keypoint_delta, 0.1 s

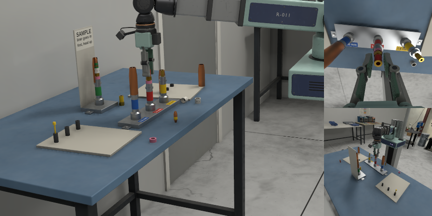R -65 395 1718, 0 100 0, 33 0 94, 23. Camera 1388, -1 29 96, 100 5 0

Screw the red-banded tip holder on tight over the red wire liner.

R500500500504500499496500501
